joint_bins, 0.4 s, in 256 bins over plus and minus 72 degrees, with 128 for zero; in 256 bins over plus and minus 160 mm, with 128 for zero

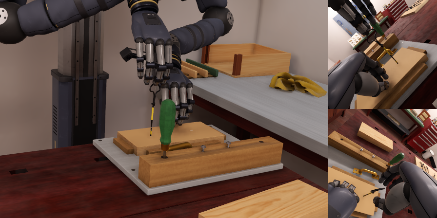R joints 22 14 -52 114 -6 -99 59, 456 -41 152, 0 0 -100, 99 -15 0, 33, tips 15 23 123, 21 71 124, 5 71 124, -14 70 122, -28 71 110. L joints 8 25 -61 104 -32 -47 64, 431 9 38, 36 -13 -92, -87 32 -38, 1, tips 15 -39 124, 21 -56 125, 4 -56 125, -13 -56 121, -28 -58 109. Torso joints 916. Base. Camera 1334 -536 391, -82 49 -29, 49 87 7

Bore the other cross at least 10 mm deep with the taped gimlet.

140 156 127 131 190 173 64 79 127 132 128 128 125 129 128 125 129 128 128 128 129 129 128 128 128 128 128 128 128 128 37 128 128 128 128 128 128 128 128 128 128 128 128 128 128 128 128 128 128 128
